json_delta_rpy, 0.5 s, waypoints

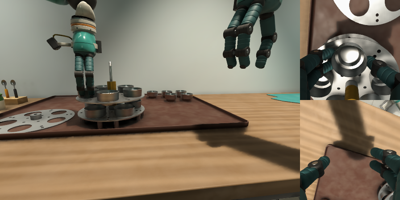R 518 -5 168, 0 1 -100, -83 56 1, 65, tips 0 -42 145, 12 41 146, -12 40 146. L 438 379 94, -3 1 -100, 70 71 -1, 47, tips 0 32 145, 12 -32 146, -12 -33 146. Base. Head 27 13. Camera 177 43 151, 87 45 -22, 46 -89 0

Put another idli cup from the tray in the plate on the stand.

{"right": {"position": {"x": 0.0, "y": -0.1, "z": 0.0}, "thumb": {"thumb_x": 0.0, "thumb_y": 0.4, "thumb_z": 0.0}, "index": {"index_x": 0.0, "index_y": -0.1, "index_z": 0.0}, "middle": {"middle_x": 0.0, "middle_y": -0.2, "middle_z": 0.0}}, "left": {"position": {"x": 0.0, "y": -0.1, "z": 0.3}, "rotation": {"roll": -0.1, "pitch": -0.1, "yaw": 0.0}, "grip": 0.49, "thumb": {"thumb_x": 0.0, "thumb_y": 9.5, "thumb_z": 0.2}, "index": {"index_x": 0.0, "index_y": -8.6, "index_z": 0.0}, "middle": {"middle_x": 0.0, "middle_y": -8.7, "middle_z": 0.1}}, "base": {"forward": -0.1, "left": -0.2, "turn_left": 0.0}, "head": {"pan": -0.1, "tilt": -0.1}}
